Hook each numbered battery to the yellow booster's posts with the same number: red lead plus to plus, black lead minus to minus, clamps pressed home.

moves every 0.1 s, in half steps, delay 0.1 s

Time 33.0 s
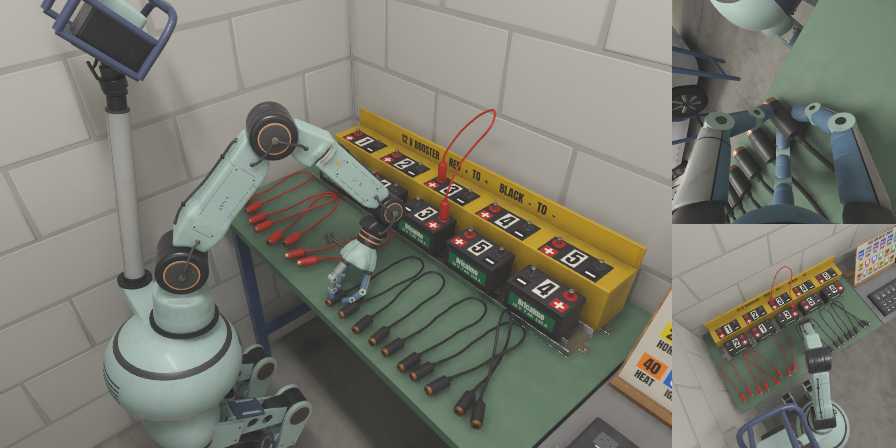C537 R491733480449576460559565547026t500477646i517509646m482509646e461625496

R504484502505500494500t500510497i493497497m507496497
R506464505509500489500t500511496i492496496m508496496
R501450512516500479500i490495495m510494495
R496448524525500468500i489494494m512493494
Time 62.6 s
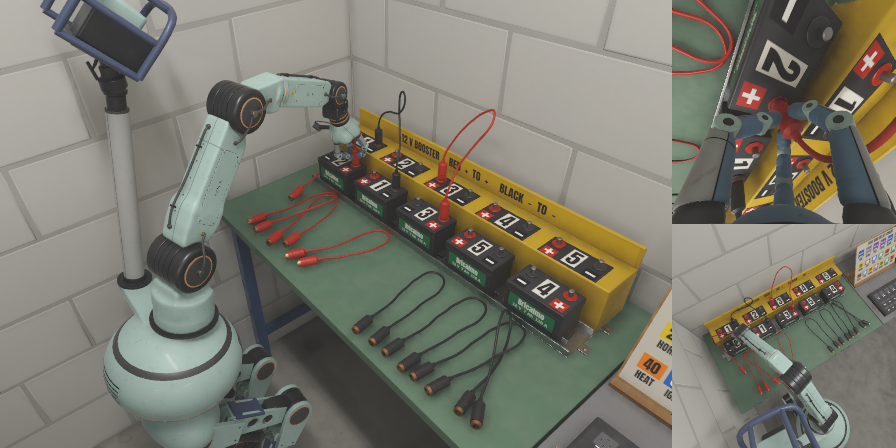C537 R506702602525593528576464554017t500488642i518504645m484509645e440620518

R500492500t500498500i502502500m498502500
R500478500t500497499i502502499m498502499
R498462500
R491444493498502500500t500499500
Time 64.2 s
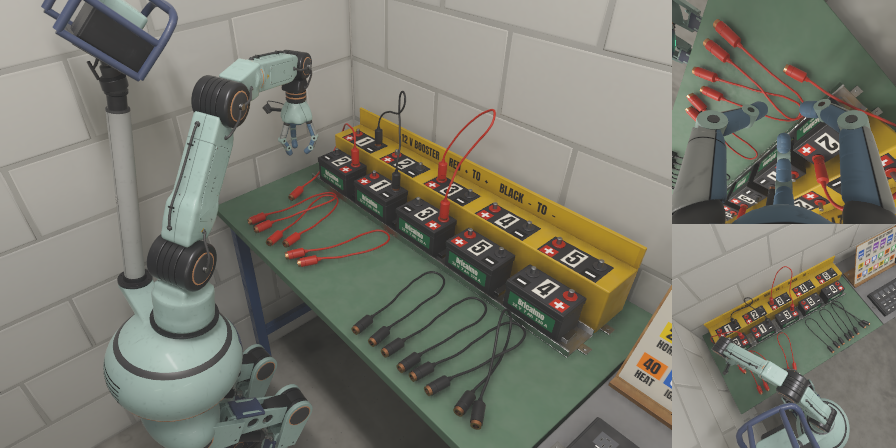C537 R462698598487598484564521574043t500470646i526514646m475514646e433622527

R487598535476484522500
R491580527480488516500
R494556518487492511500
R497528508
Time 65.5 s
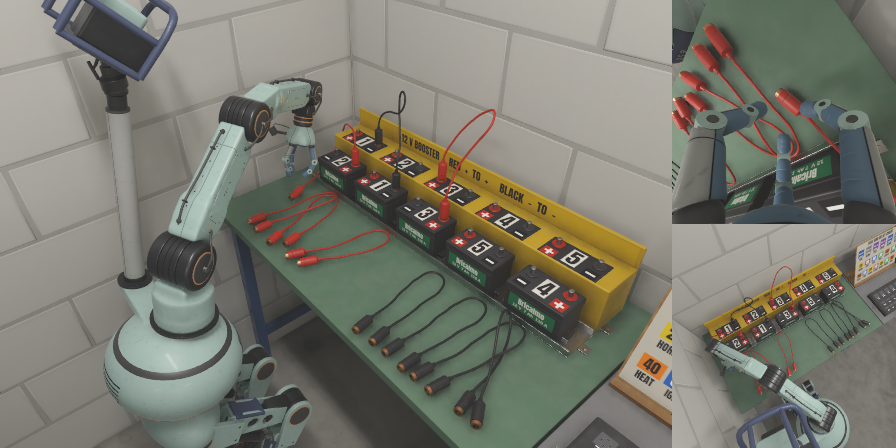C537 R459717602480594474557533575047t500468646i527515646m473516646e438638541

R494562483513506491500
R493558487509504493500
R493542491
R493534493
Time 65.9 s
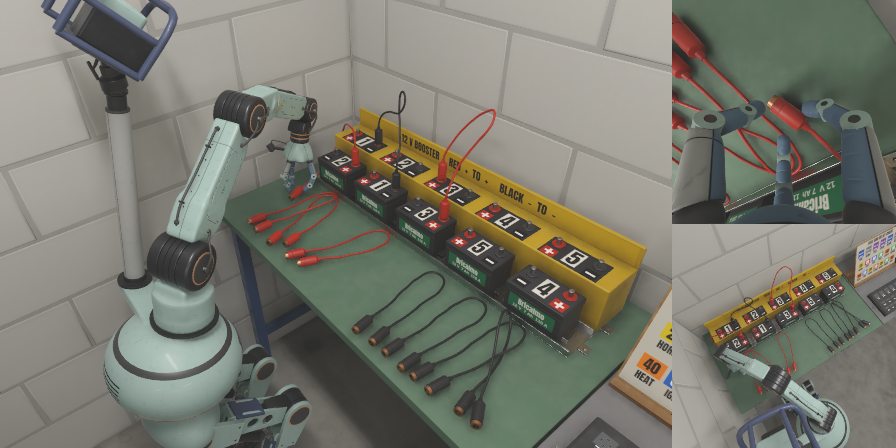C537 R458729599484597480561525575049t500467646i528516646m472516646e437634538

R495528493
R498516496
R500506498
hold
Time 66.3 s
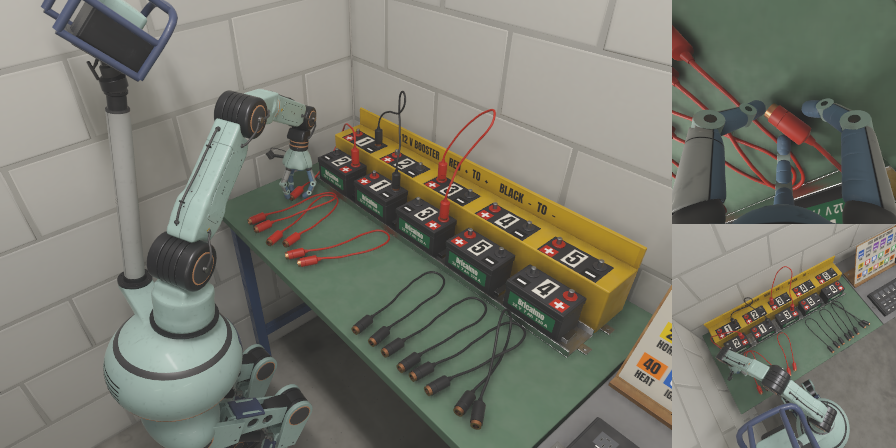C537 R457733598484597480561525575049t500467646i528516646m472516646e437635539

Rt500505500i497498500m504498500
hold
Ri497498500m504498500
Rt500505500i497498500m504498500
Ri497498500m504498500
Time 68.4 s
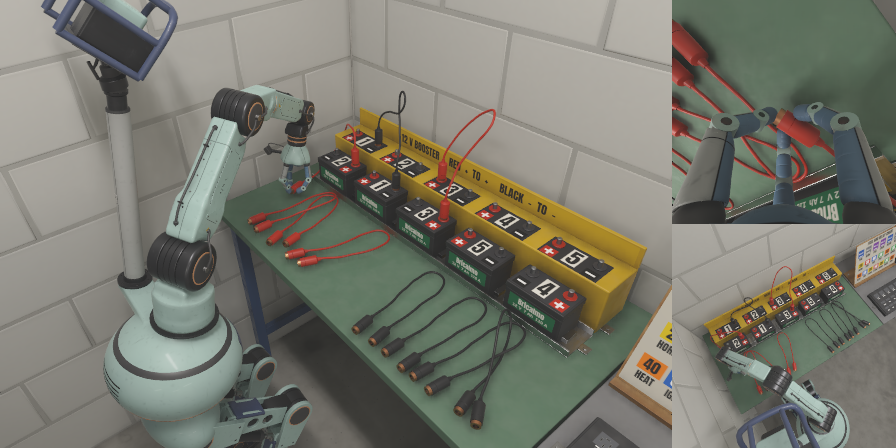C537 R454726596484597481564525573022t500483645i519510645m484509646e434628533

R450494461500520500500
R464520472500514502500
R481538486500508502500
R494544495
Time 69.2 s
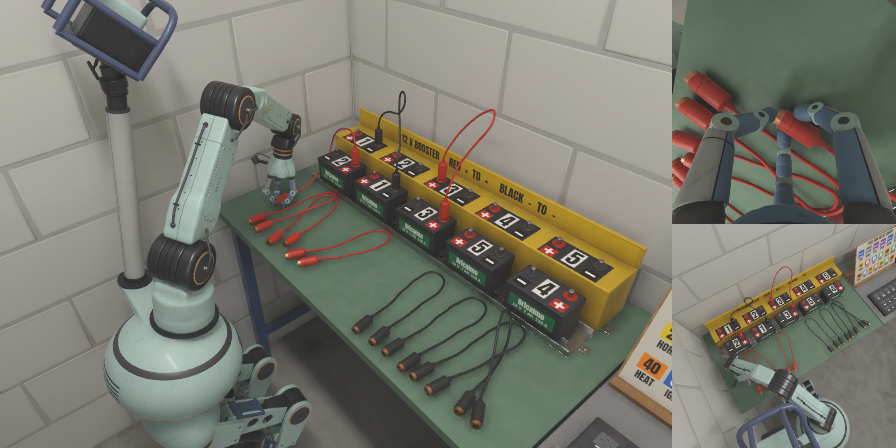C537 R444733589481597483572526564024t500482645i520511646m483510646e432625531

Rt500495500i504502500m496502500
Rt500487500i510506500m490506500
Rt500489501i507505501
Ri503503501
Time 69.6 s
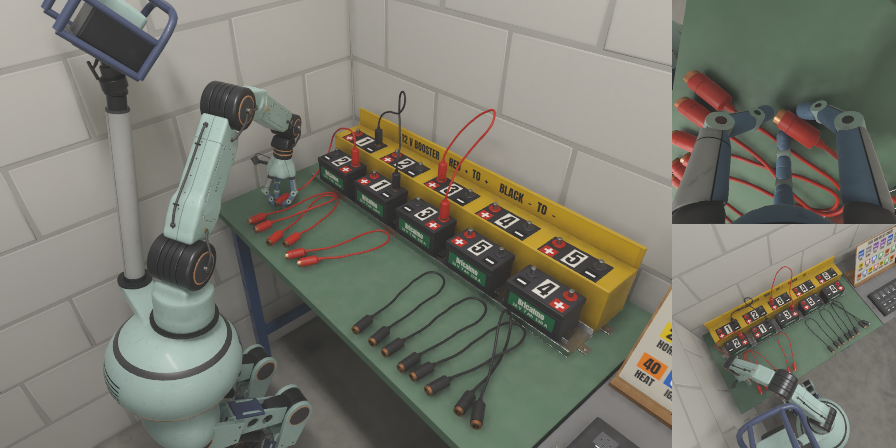C537 R444733589481597483572526564040t500473646i526514646m476513646e432625531

hold
Rt500499500
R500496500
R500484500
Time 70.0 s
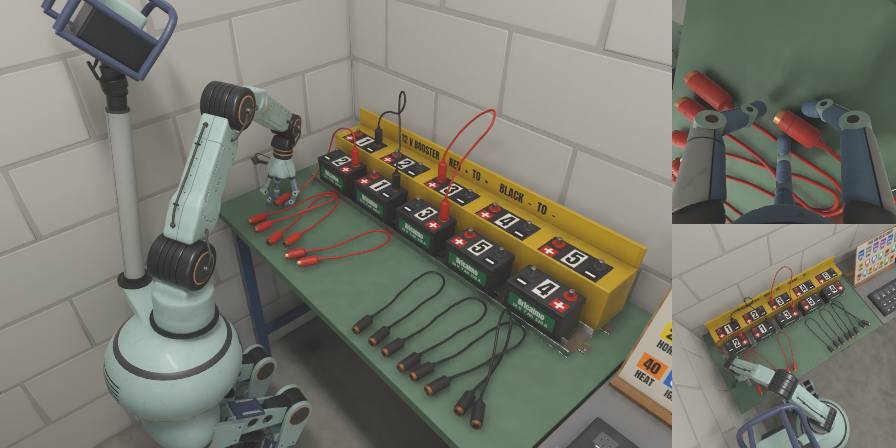C537 R444733589481597483572526564048t500468646i527516647m472516646e432625530

R500468502
R506452505495500506500
R511444511491500511500
R519456516484500517500
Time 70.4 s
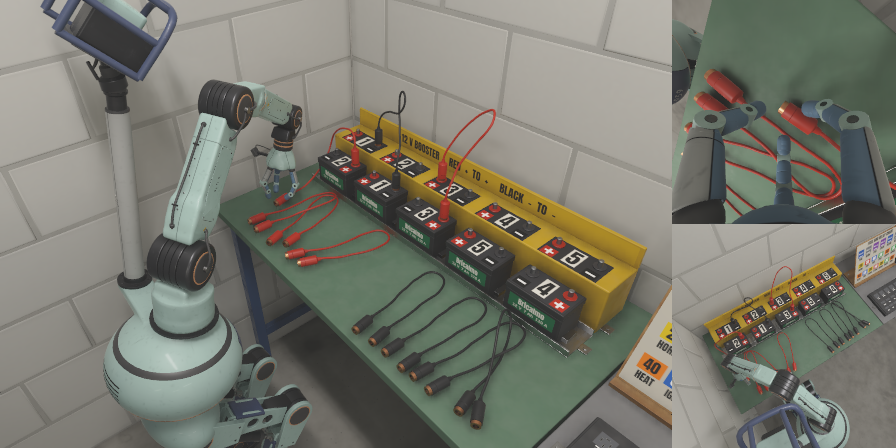C537 R446722590475595479571532563048t500468646i527516647m472516646e433624530

R522474522480500520500
R524488524478500524500t500503499i495497498m505497499
R524494522478500524500t500502500i498499500m502499500
R520498518482500520500t500504499i494496498m505497499
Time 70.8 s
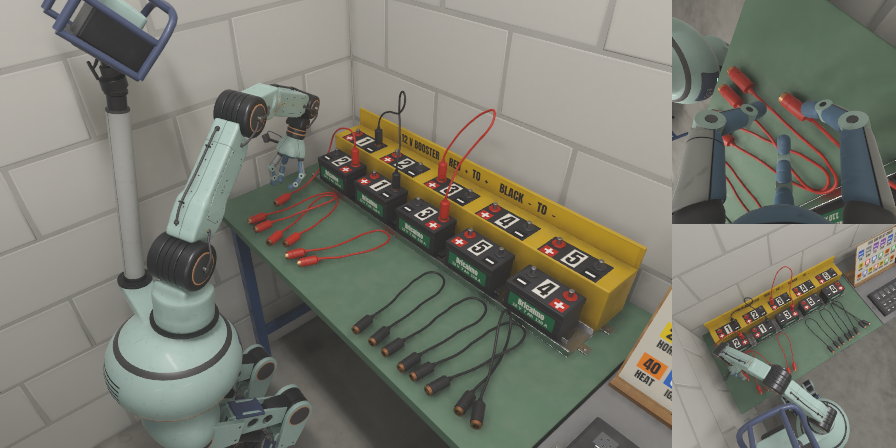C537 R450718594462586466565551557043t500470646i525514646m474515646e439638540

R515502511489500515500t500499501i501500501m499501501
R505502507493500507500t500504499i494497498m506497498
R502502502t500499501i503502501m499501501
hold
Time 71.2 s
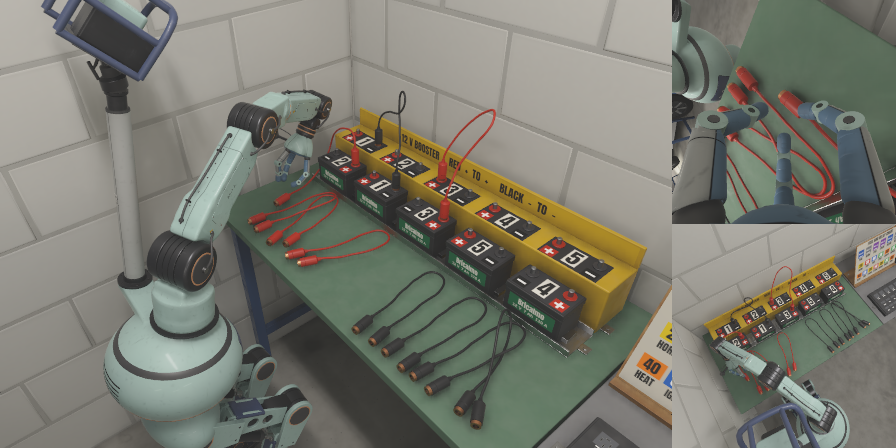C537 R452719596456581461561559553037t500472646i522513645m477513645e442645545

hold
hold
R496510496498498504500
R491522493495496508500
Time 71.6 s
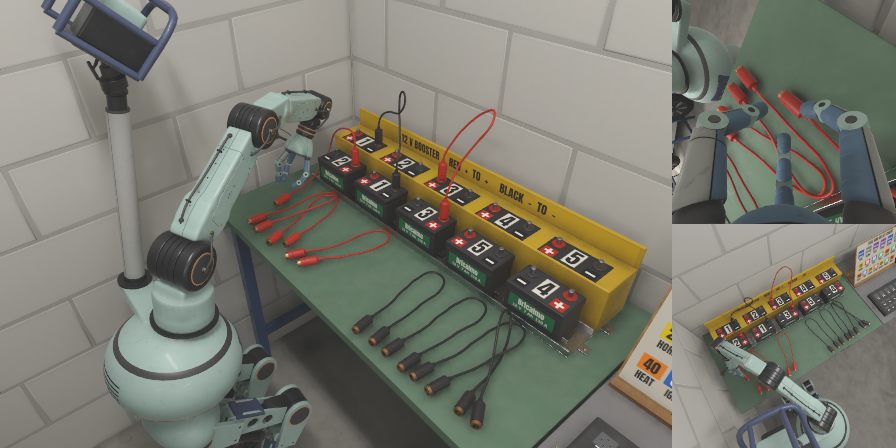C537 R451720595455580460559560553043t500470647i526515646m475515647e442646545

R489538491495494508500
R487546491495496508500
R491540493
R495534493
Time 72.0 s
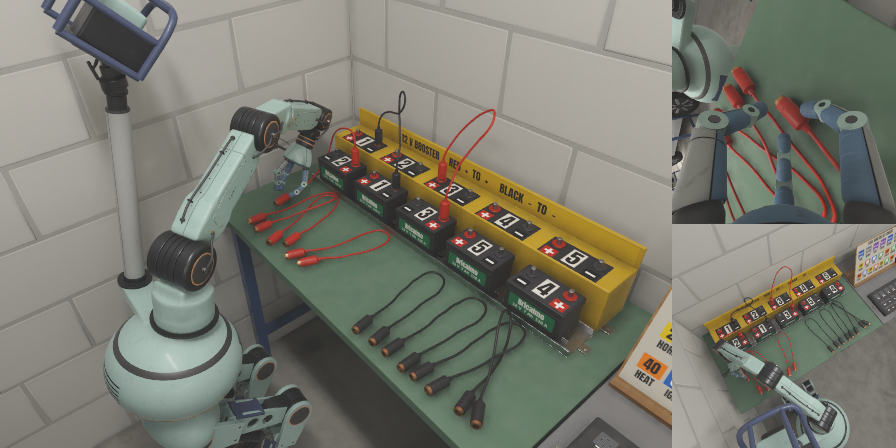C537 R449728593453576456556564553043t500470647i526515646m475515647e443650547

R496528496
R496524498t500506500i495497500m505497500
R498516500t500512500i490494500m511494500
Rt500512500i490494500m511494500
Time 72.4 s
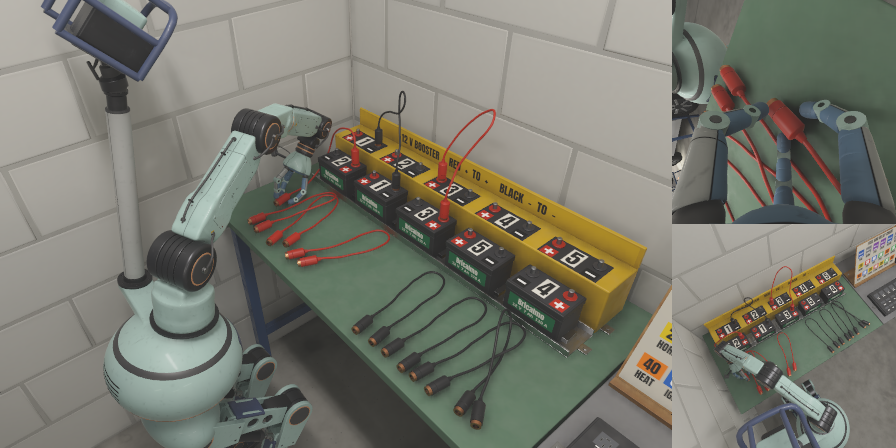C537 R448733593453577456556564553028t500478647i520511647m481510647e443651548

R500504500t500512500i490495500m511495500
R500504500t500505497i496498497m505498497
Rt500513492i486492491m515492490
R498508500t500521487i476487483m525486482
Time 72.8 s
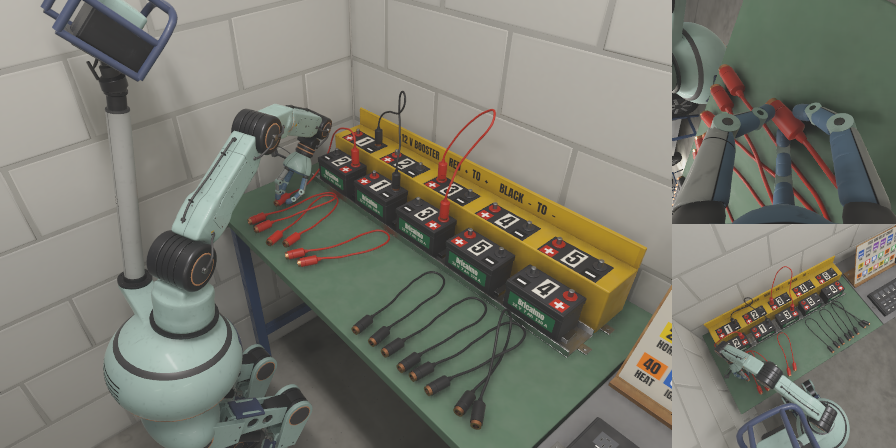C537 R448733593453577456556564553023t500480646i518509646m483509646e443651548

Rt500523487i475486483m526486482
Ri476487484
Rt500521489i476487485m525487484
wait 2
R502484502505498494500
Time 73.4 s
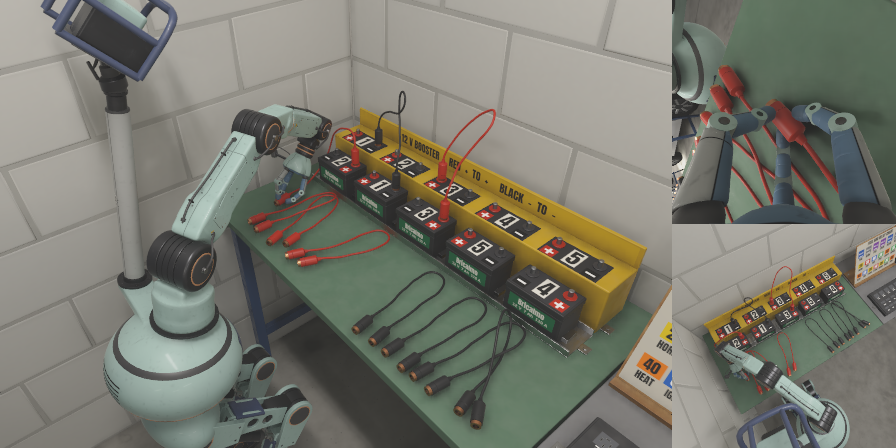C537 R448733593453576456555565553022t500480646i517509645m484508645e443651548

R508462503509498489500
R517430496518498482500
R529406487527498472500
R545400470531498469500
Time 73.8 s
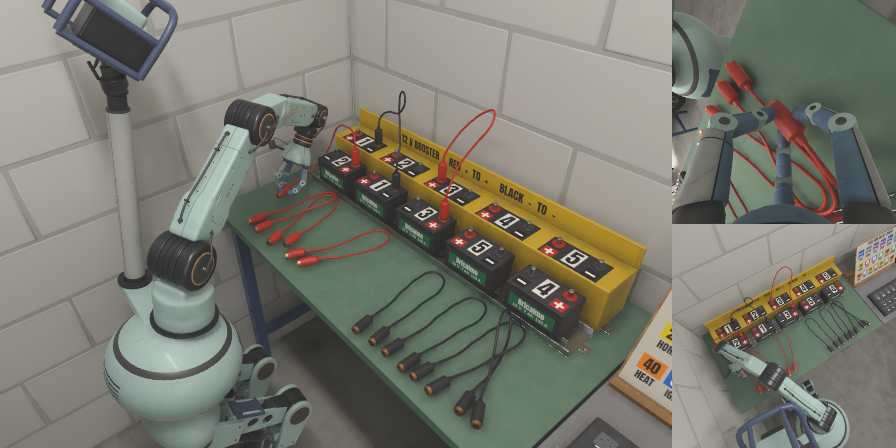C537 R453720592465587466563549561022t500481646i517509645m484509645e439636539

R559402455531496469500
R565400450531496469500m524485483
R563400454529496471500
R558398461527496474500
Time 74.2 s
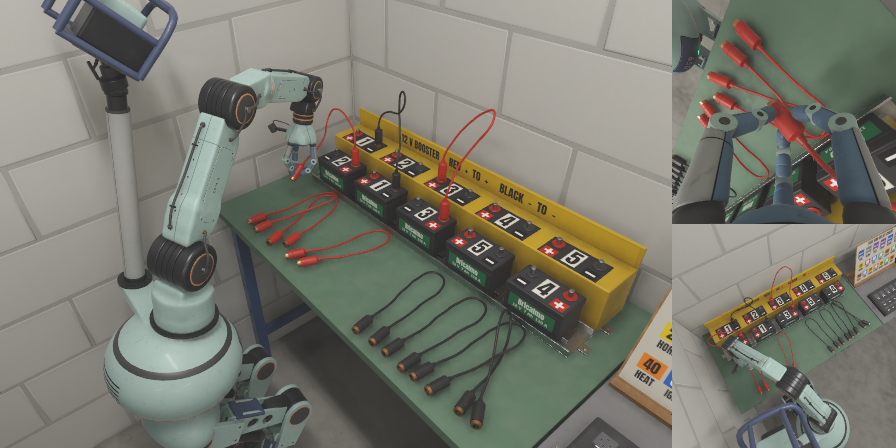C537 R466698583487598488568518571022t500481646i517509645m484509645e433616517

R558394465525496474500
R557392467524498476500
R559392470524498478500
R563398472522498478500
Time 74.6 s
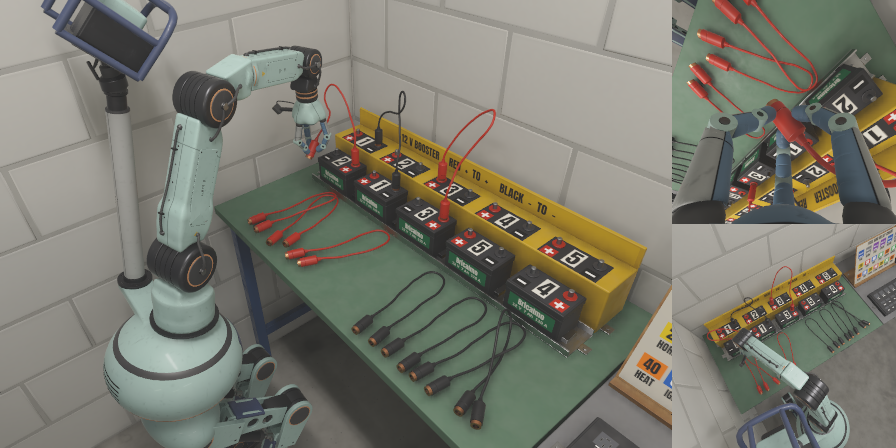C537 R480674576505600507568492573022t500481646i517509645m484509645e426608501

R569402472524498476500
R577410471529496473500
R587418472531496471500
R598432479533498471500
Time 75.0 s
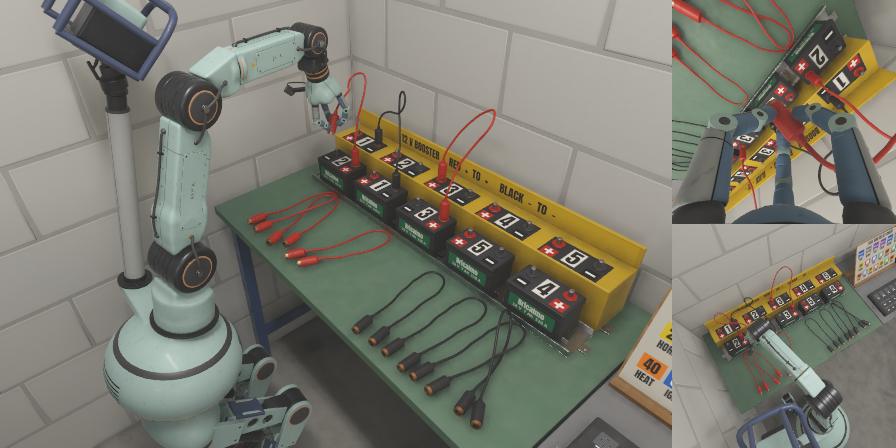C537 R497654570523593527561464570022t500481646i517509645m484509645e421604491

R605446494531498473500
R604470530520498480500
R596494569509500491500
R589512595
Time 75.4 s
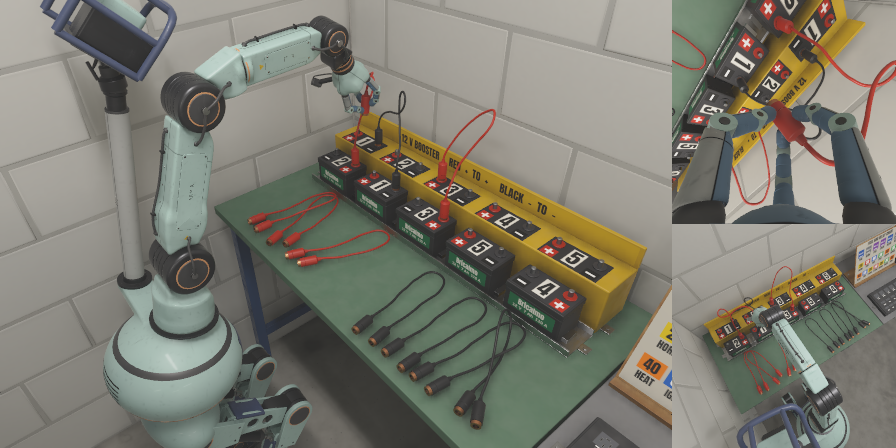C537 R520646576535584541554446564022t500481646i517509645m484509645e430608497

R579524596
R563552580
R550584563
R536602544t500521489i475486484m525486483
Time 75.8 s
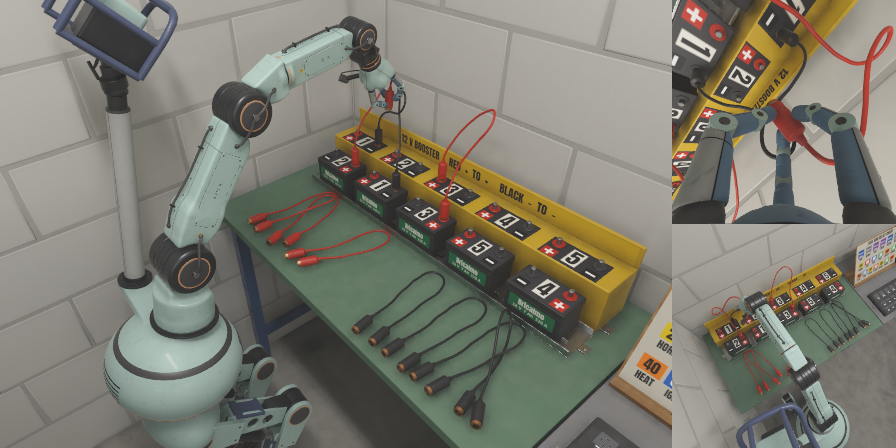C537 R534657593535584541554446564022t500481646i517509645m484509645e447621513

R523608530
R514602519
R509590513
R505568507
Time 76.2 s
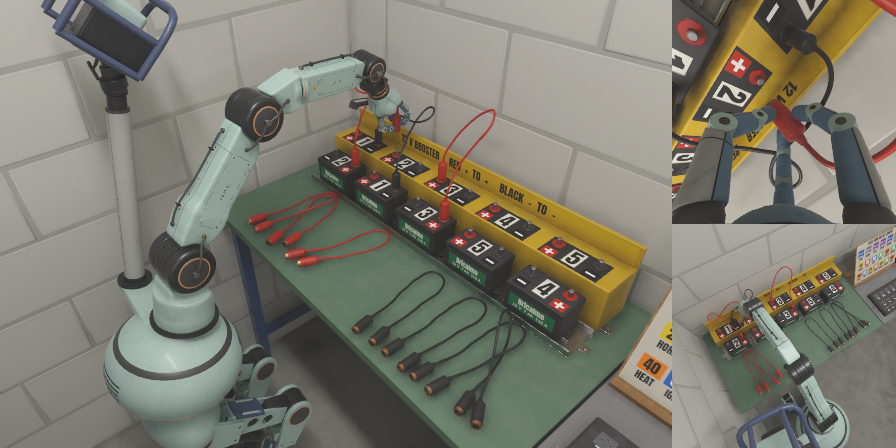C537 R539679598535584541554446564022t500481646i517509645m484509645e450625516

R502550502
R500526500
hold
hold
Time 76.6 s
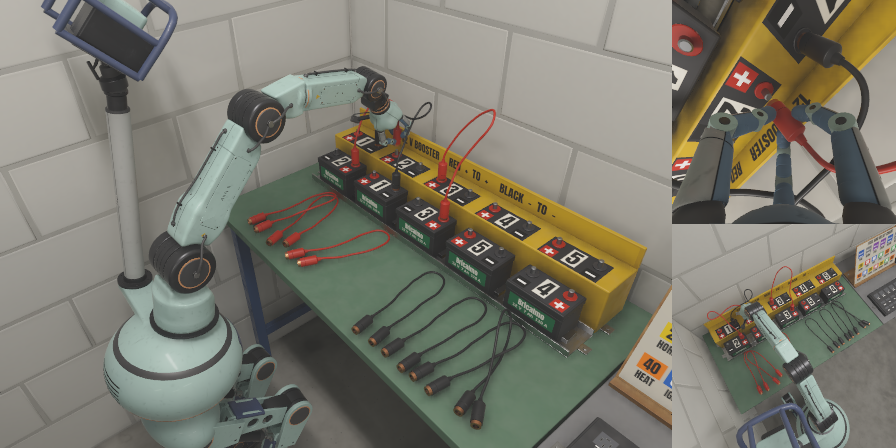C537 R539686599535584542554445564022t500481646i517509645m484509645e450626517

hold
hold
hold
R500502498506500499500
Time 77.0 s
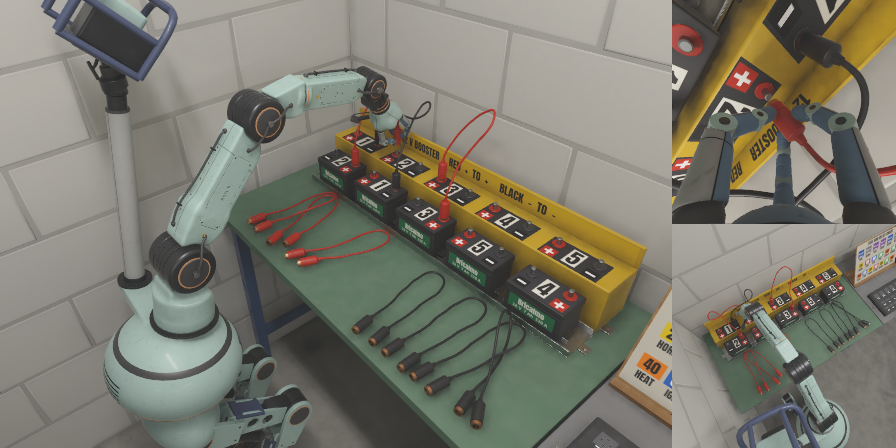C537 R539686599535584542554445564022t500481646i517509645m484509645e450626517

R502506498510500497500
R500512498512500497500
R500518498512500497500
R500518496508502497500
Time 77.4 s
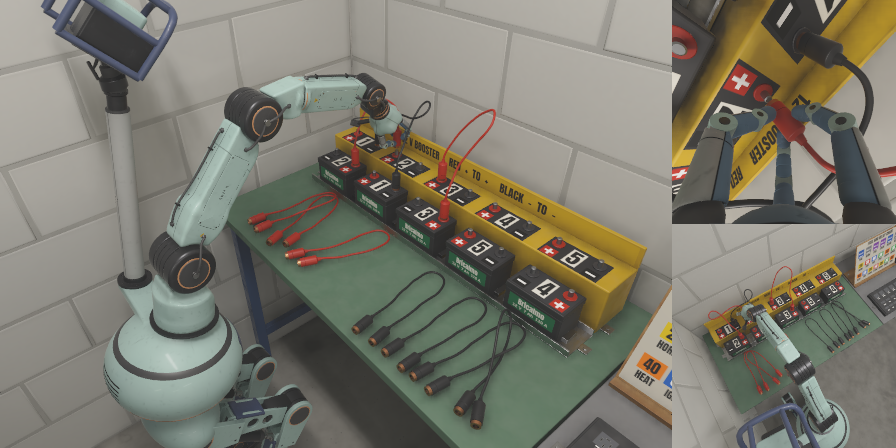C537 R539688599537579549553439559022t500481646i517509645m484509645e449623514

R500516498
R500514500
R500514500
R500510500
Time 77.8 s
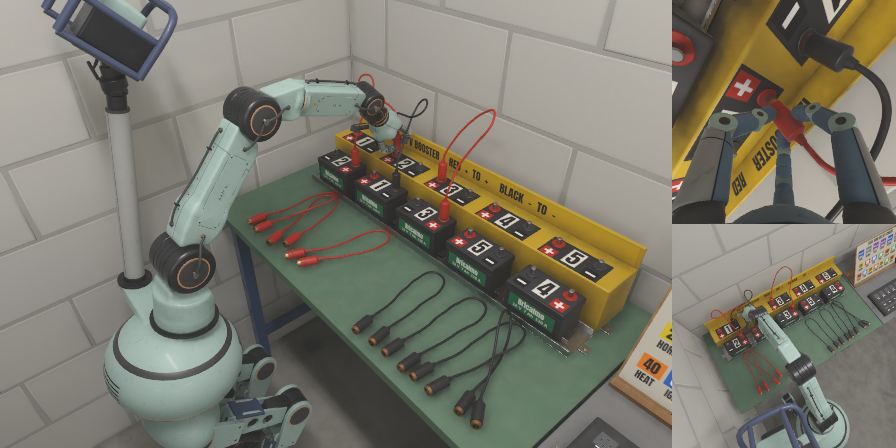C537 R539692598538578550552438558022t500481646i517509645m484509645e449623514

hold
R502502500t500518491i477488487m523487486
Rt500520489i475487484m525486483
hold
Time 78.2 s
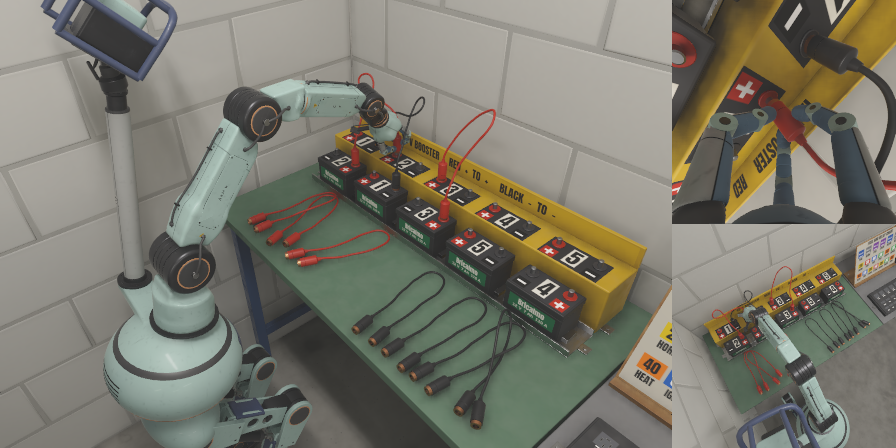C537 R539692598538578550552438558022t500481645i517509645m484509645e449623514

R502504500
R502510500
R500518500
R500522500
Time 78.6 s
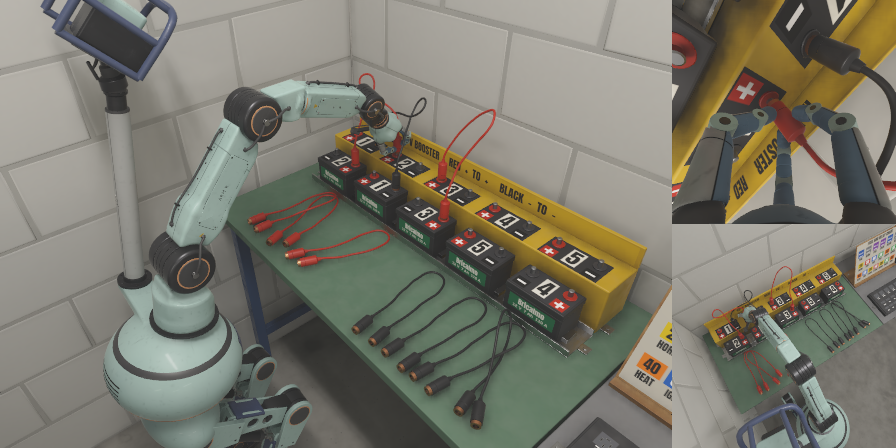C537 R539693598538578550552437558021t500482645i517509645m484509645e449623514

R502524500
R502528500
R502528500
R502524500t500518491i474485483m524483483
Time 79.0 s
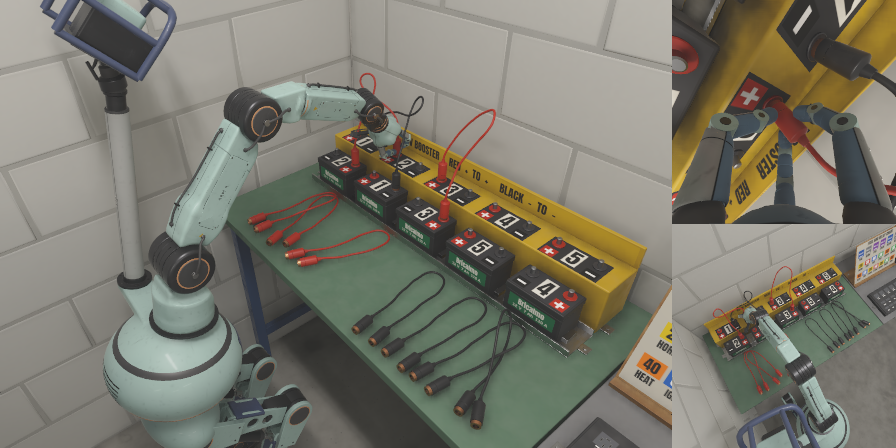C537 R539695598539577550552437557021t500484644i518510645m485511645e450624514

Rt500518491i474485484m524483484
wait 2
R502510502t500511494i482490491m516488491
R502500500500500502500t500503499i495497499m504497499
R502496500500500500500t500499500i501501500m499501500
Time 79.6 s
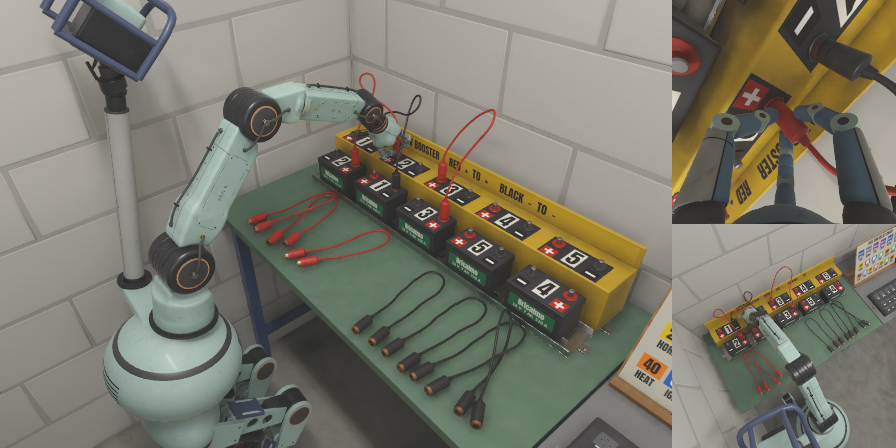C537 R539695598539577550552437557022t500484645i519510645m485512645e449623514

R500492500t500498500i502502500m498502500
R500478502
R500458500
R493436493500502498500
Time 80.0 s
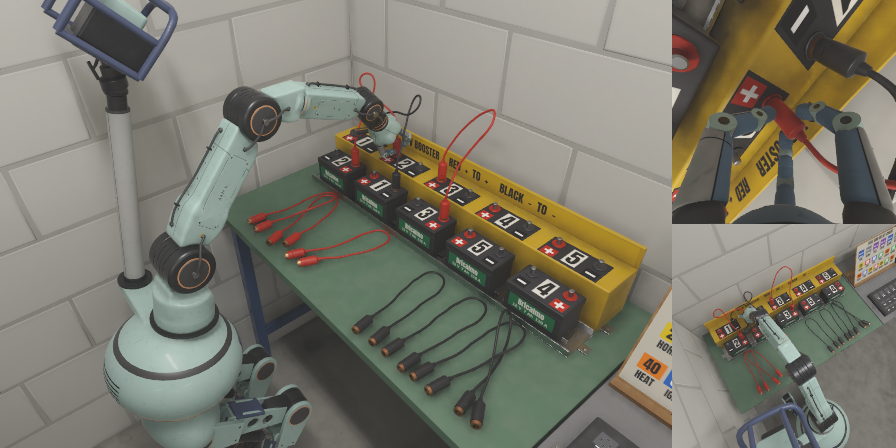C537 R539692598539577550552437557028t500480645i521512646m483513645e448622513

R484420482498502496500t500501499i499500500
R467408465496504496500t500497500m498500500
R453402447496504498500t500495501i500500501m496500501
R442406432496502500500i501500501m494500502
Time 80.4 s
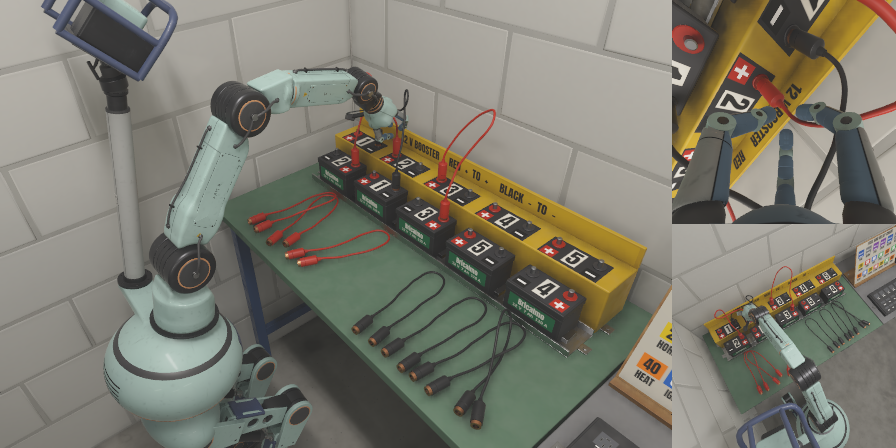C537 R534674592542577548552436557028t500479645i520512646m482513645e439614506

R435414423496500502500t500497502m494500502
R429426419493500505500t500498501i501500500m495501501
R422444416489500509500m498501500
R412490431480502516500m501501500
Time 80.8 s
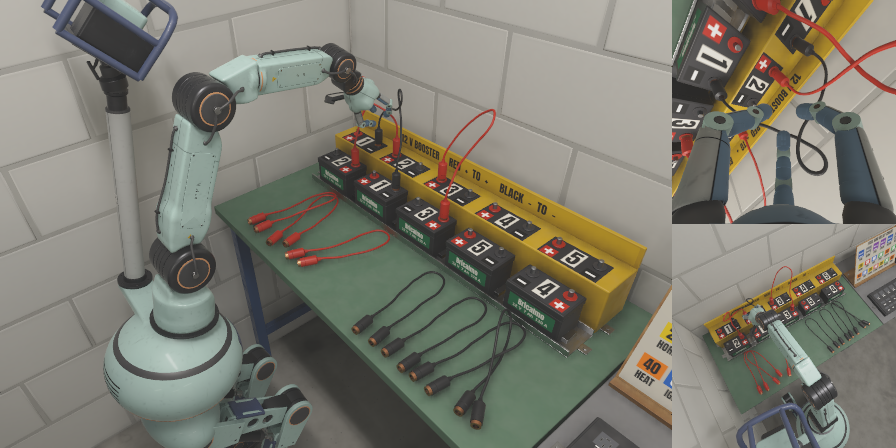C537 R519656576541579545554439559035t500475647i521512646m477512647e423605492

R406536451474502524500t500495500i504503500m498502500
R408572475467504531500
R414590492465504535500
R415596502463504535500
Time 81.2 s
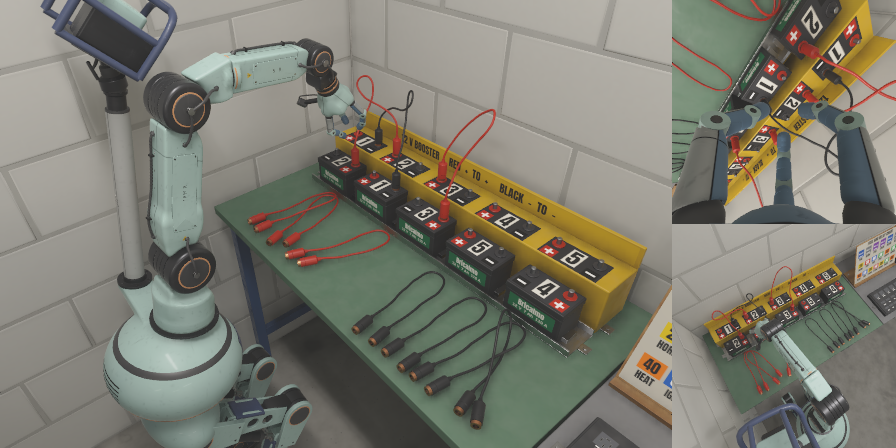C537 R498665566526592527564462567042t500471647i525514646m475514647e420604490

R413598502462506537500
R414590498467506535500
R416584494469506533500
R417580490469506533500
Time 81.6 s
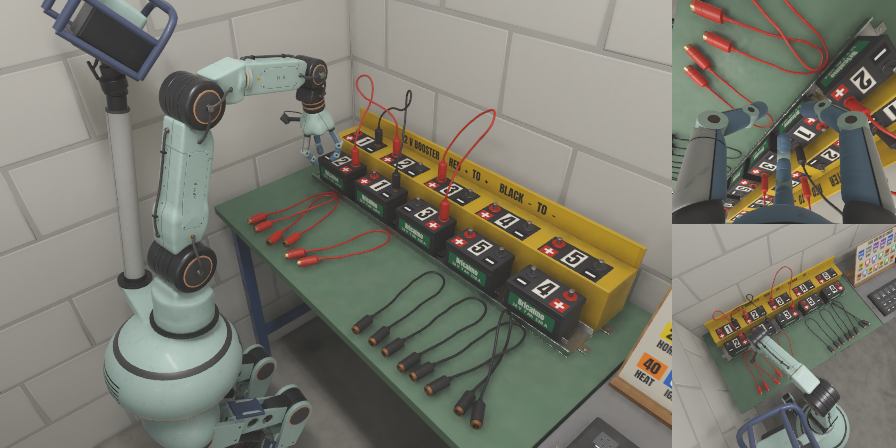C537 R479685565502600502572497569043t500470647i526515646m475514647e425607498

R415580490468508535500
R416580492470508535500
R416580492473508534500
R418578492473508534500
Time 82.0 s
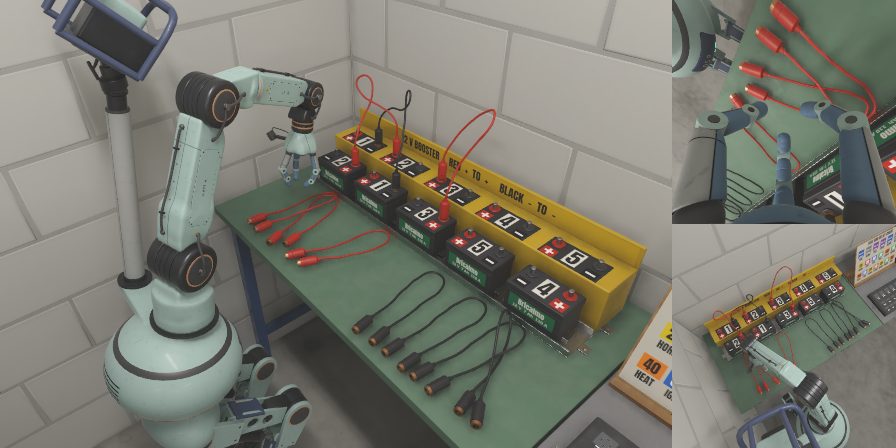C537 R460703563477595480573531561043t500470647i526515646m475514647e431612509

R421574490475508534500
R436558494479508528500
R456540496486506519500
R476522498493504509500
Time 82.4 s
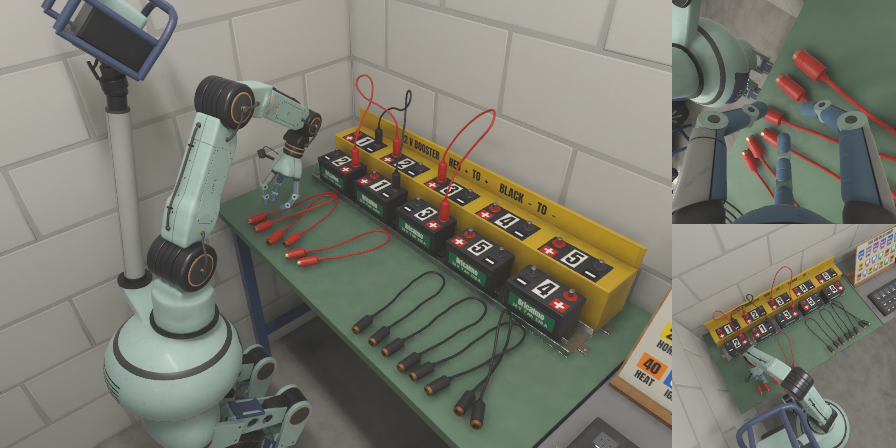C537 R443718561454582465566557549043t500470647i526515646m475514647e435619519

hold
hold
hold
hold
R491508491497498506500
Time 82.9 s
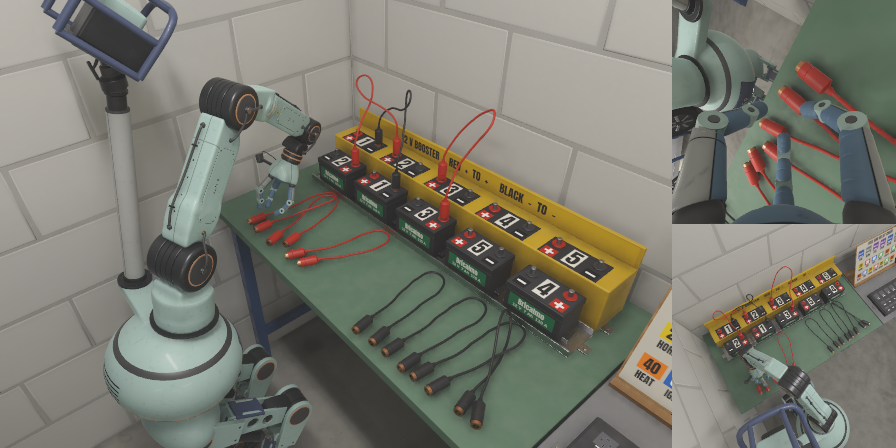C537 R442719560453581465565559548043t500470647i526515646m475514647e436619520

R481518484493498509500
R483532486495500510500
R489540491497500506500
R496536496
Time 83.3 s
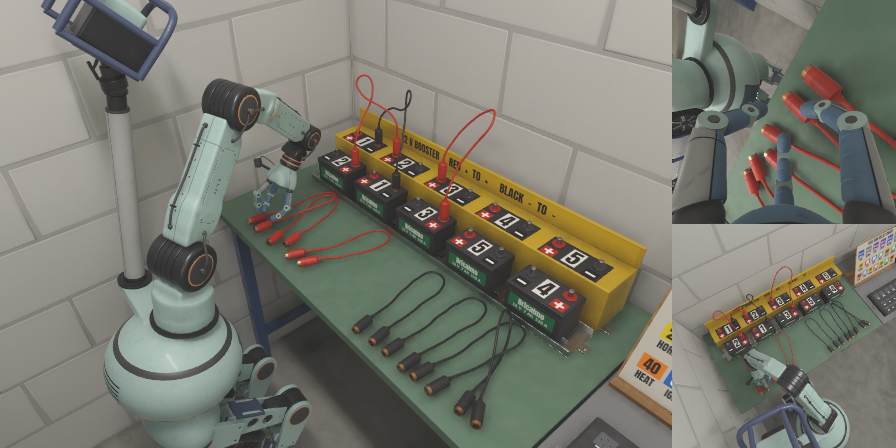C537 R439724558449577462561564546043t500470647i526515646m475514647e438622523

R500526498
R500522498
R500522498
R502520500
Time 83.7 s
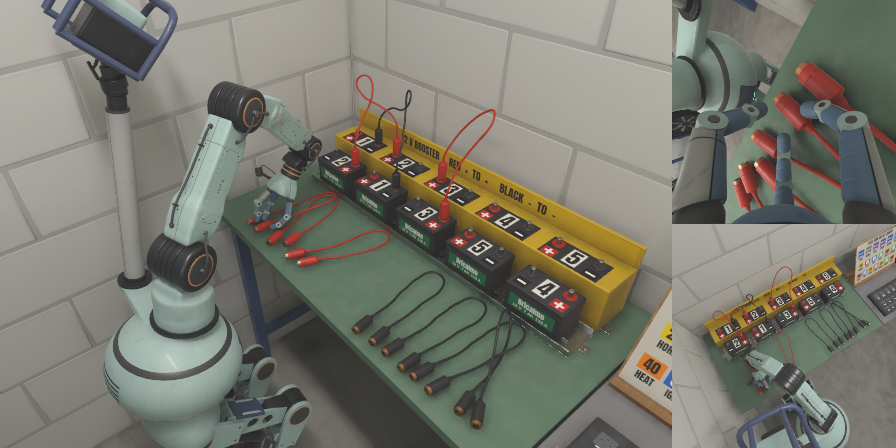C537 R438730557448577462561564546043t500470647i525515646m475514647e439624525

R500518500t500506500i495497500m506497500
R500512500t500512500i490494500m511494500
R500508500t500512500i490495500m511495500
R500506502t500512500i490495501m510496500
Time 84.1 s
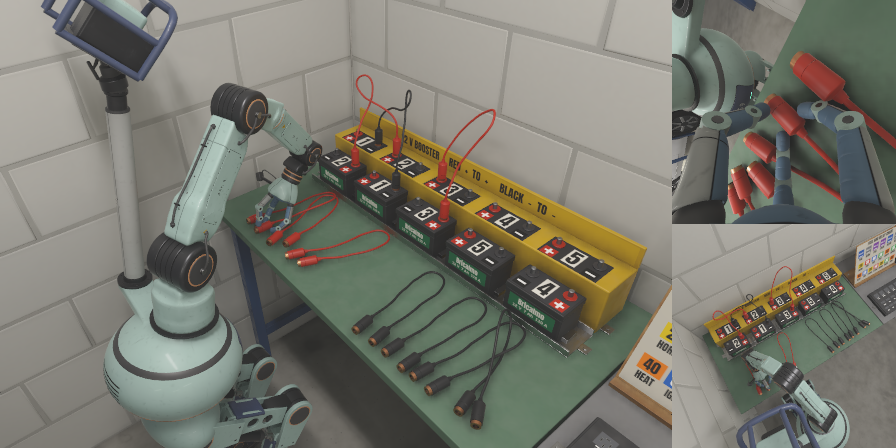C537 R438733557448577462561564546028t500477647i520510646m481509647e440625526

Rt500505497i495499498m505498497
R498508502t500514493i485493492m516492491
Rt500522487i476487483m526487482
Rt500525487i473486482m528486481
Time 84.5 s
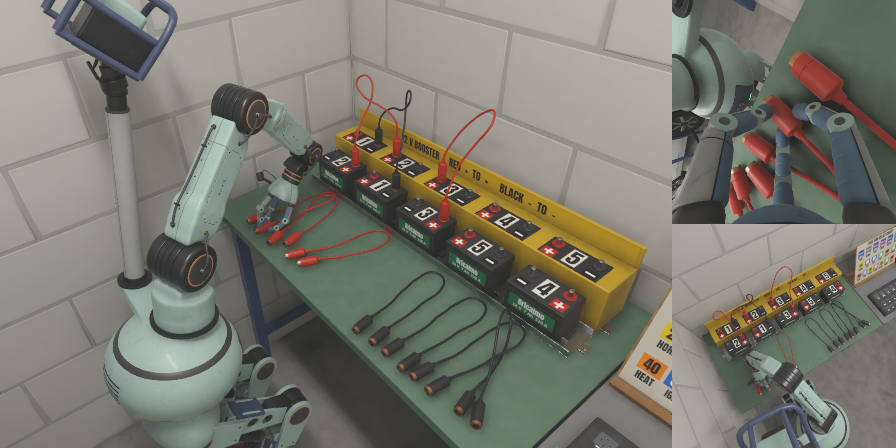C537 R438733557448576462561565546025t500478647i518509646m483507647e440626526

Ri474487483m527488482
hold
hold
R504486504503500494500
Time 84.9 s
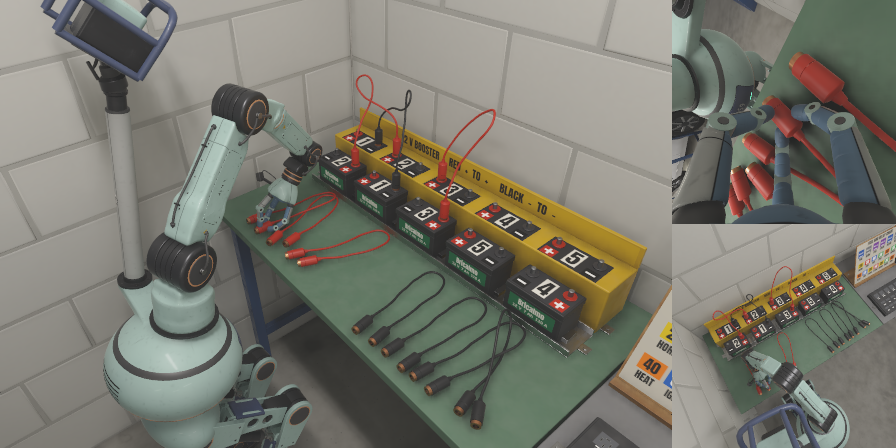C537 R438733557448576461561565546023t500479646i518508646m484507646e440626527

R508464505507498489500
R505450494516498479500t500517491i473487482m528488481
R504448482525500468500
R508456475530500461500
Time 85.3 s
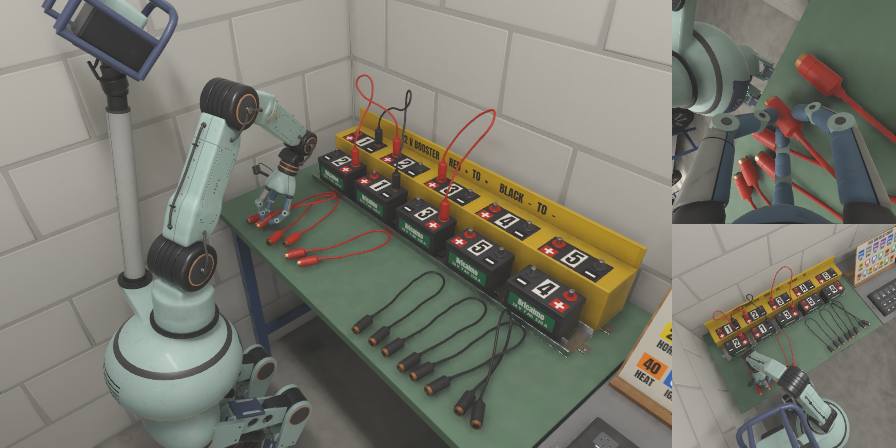C537 R440724557461587470569549553020t500484645i518508646m484507646e433615515

R515466473532500459500
R528474481532500459500
R541480488532500457500t500516492i472488482m529488481
R553484497530500459500
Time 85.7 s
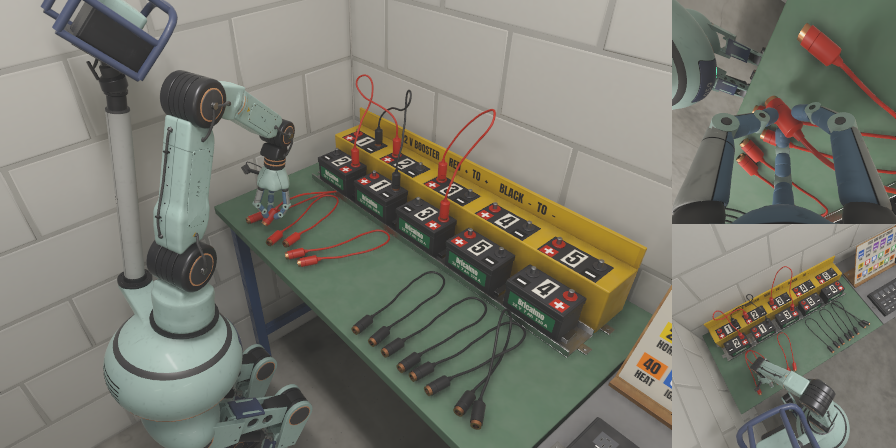C537 R447719553491599494579511560020t500484645i518508646m484507646e421605494

R562484502530500459500
R572480503532500457500
R582474504532500457500
R594466509530500461500
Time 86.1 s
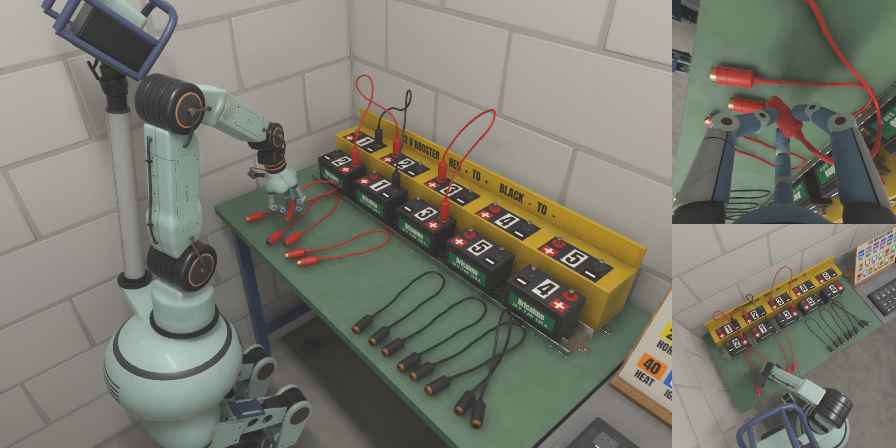C537 R463714554522596518576471558020t500484645i518509646m484507646e414602483

R603460516528500464500t500515492i471488481m530489481
R608454526521500470500
R607450538514502477500
R604450550509502485500
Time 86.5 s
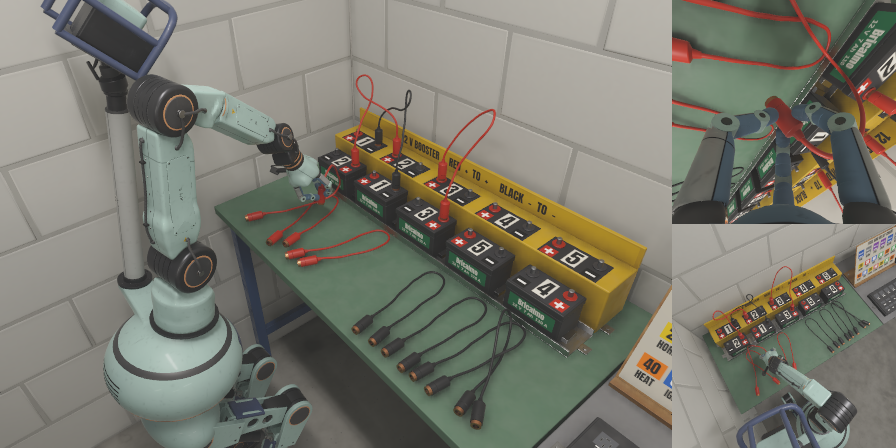C537 R489702562543584533567446551020t500484645i518509646m484508646e414602484

R603452558507500491500i471489481m530489480
R598458566
R592466567
R582482562t500514493i470490481
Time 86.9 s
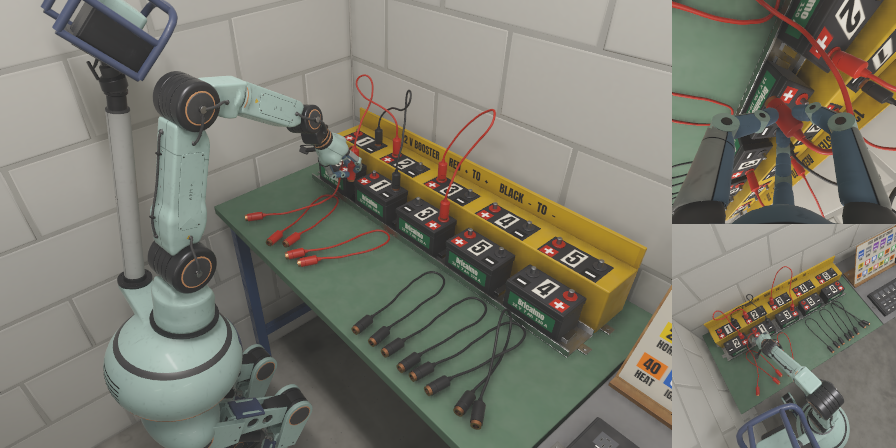C537 R508694574545582534565443551020t500484645i518509646m484508646e425606495

R571498555
R554506543
R537506530m530490480
R521504514t500513494
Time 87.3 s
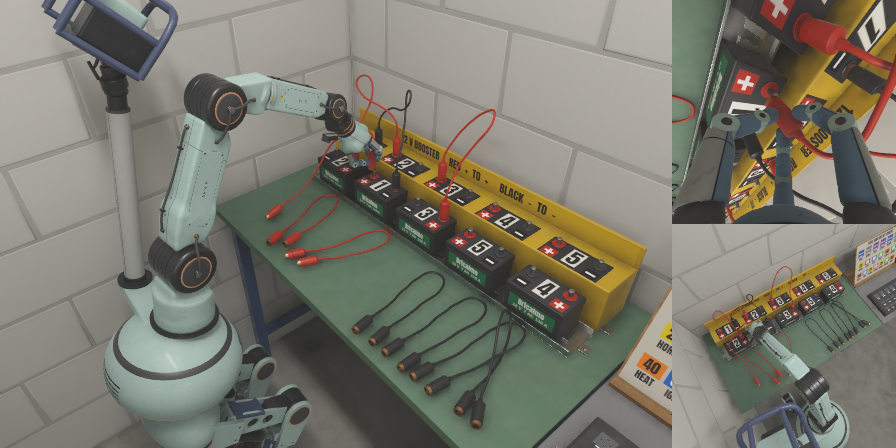C537 R520695584545582534565443550020t500484645i518509646m484508646e434612505

hold
Rm530490481
hold
hold
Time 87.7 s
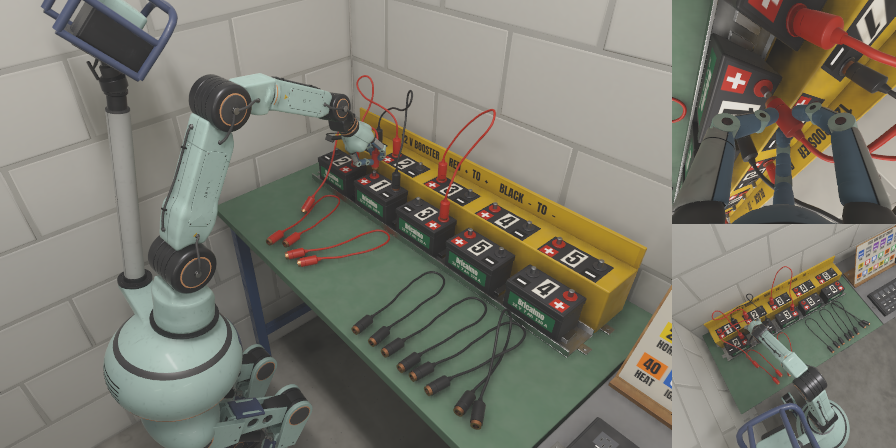C537 R521695584545582535565443550020t500484645i518509646m484508646e435612505

hold
hold
R498502500504500498500
R496504498506500497500t500512494i469490480m531490480
R496508496506500497500
